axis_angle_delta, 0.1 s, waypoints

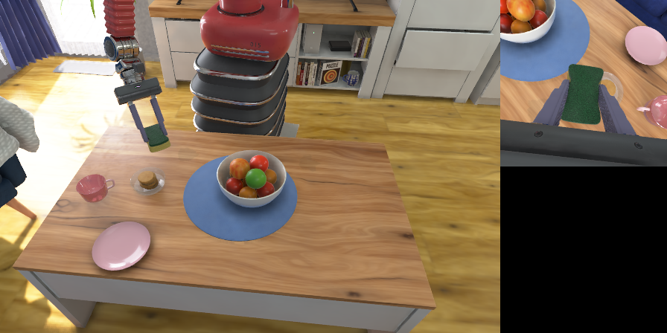R 539 -132 159, 40 42 -81, 73 -68 1, 50. Camera 1217 360 785, -69 -19 -70, -26 96 0

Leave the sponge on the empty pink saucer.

position: 0.0 0.0 -0.1; gripper: 4.8
